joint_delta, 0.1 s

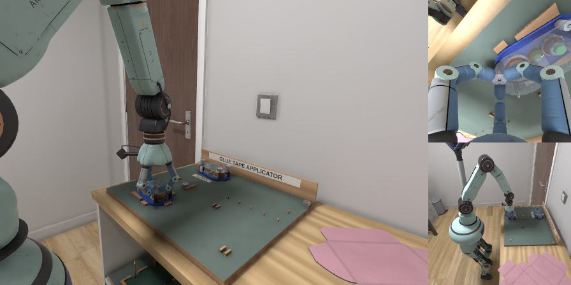R joints -18 25 127 -6 23 4, 353 119 58, -1 -1 -100, 95 32 -1, 16, tips 0 -16 131, 14 7 131, -14 9 131. Torso joints 303. Base. Camera 15 -418 357, 72 66 -23, 68 -73 4

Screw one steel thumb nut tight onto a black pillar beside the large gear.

R504502499508500754485t500503498i494498497m506496496 B500500500
